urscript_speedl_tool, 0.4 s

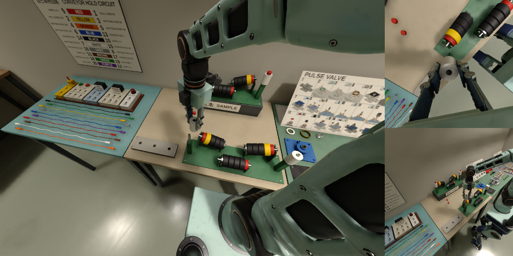R 7 409 333, 0 100 0, 67 0 -74, 38. Base. Camera 657, 0 80 59, 100 0 0

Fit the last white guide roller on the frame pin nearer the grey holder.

speedl(in_tool([-0.010, 0.008, 0.036, -0.10, 0.00, 0.02]), a=5)
rq_move(202)
set_base([0.000, 0.000, 0.000])
